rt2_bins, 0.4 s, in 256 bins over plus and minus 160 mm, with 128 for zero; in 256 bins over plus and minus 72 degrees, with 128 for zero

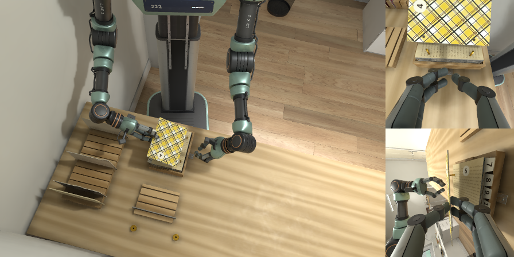R 425 -95 134, 23 88 -42, -9 -41 -91, 0, tips 0 -6 144, 12 7 146, -12 6 146. L 470 91 87, -16 -60 -79, -96 27 0, 7, tips 0 12 145, 12 -11 147, -12 -12 147. Base. Camera 908 -8 1245, -42 5 -90, 2 100 5

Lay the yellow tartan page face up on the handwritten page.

0 128 129 126 128 129 128 255 128 128 129 128 127 127 128 128 128 128 128 128 128 128 128 242 128 128 128 128 128 128 128 128 128 128 128 128
